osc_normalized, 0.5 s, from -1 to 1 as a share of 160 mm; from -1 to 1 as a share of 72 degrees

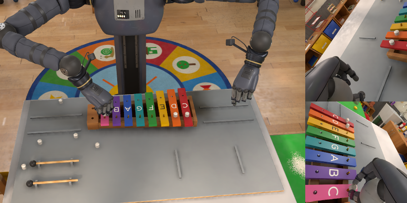R 512 -109 93, 0 0 -100, 48 88 0, 3, tips 15 34 124, 16 60 125, 7 45 62, -10 42 56, -22 42 51. L 522 375 140, 0 0 -100, -84 55 0, 14, tips 15 -27 124, 15 -68 126, 6 -43 74, -10 -40 66, -22 -39 59. Camera 1476 -10 1104, -70 6 -71, 7 100 1

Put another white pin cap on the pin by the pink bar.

[-0.008, -0.004, -0.067, 0.000, 0.000, 0.000, 0.99, 0.000, 0.000, 0.000, 0.000, 0.000, 0.000, 0.000, 0.000, 0.000, 0.000, 0.000, 0.000, 0.000, 0.000, 0.000, 0.000, 0.000, 0.000, 0.000, 0.000, 0.000, 0.71, 0.000, 0.000, 0.000, 0.000, 0.000, 0.000, 0.000, 0.000, 0.000, 0.000, 0.000, 0.000, 0.000, 0.000, 0.000]
